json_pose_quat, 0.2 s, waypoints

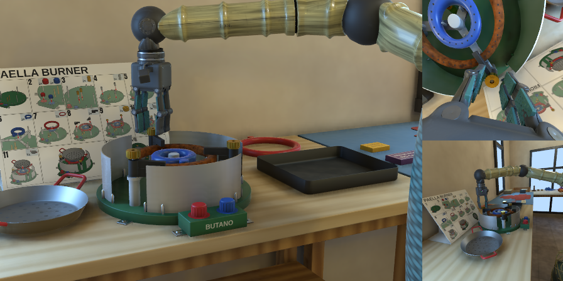R 892 95 118, 0 0 -100, 86 52 0, 41. Base. Camera -290 748 406, 80 -55 -24, -57 -82 0
{"arm": {"position": [0.892, 0.095, 0.118], "rotation": [0.001, 0.492, 0.871, 0.001], "gripper": 0.041}, "base": [0.000, 0.000, 0.000]}

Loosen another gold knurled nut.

{"arm": {"position": [0.892, 0.095, 0.119], "gripper": 0.004}, "base": [0.000, 0.000, 0.001]}
